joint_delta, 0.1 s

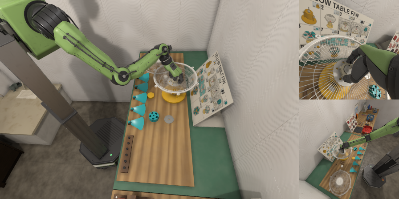R joints 15 35 79 -89 89, 481 -508 167, 11 5 -99, -8 -100 -6, 43, tips 12 16 124, 23 70 126, 8 78 125, -10 43 56. Torso joints 929. Base. Camera -153 -857 887, 44 42 -79, 62 -78 -7

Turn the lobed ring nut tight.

R505497496485513485t507518497i499489497m498490498r500501500 B500500500
